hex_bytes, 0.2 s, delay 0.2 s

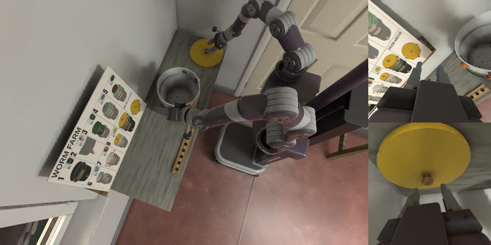R 151 1236 928, -63 78 5, -7 0 -100, 56. L -103 874 336, -75 54 38, 66 68 32, 40. Base. Camera 1310, -2 95 30, 100 2 0

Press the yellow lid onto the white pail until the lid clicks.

8707F78A28008008006668018017FB800800800932800800800
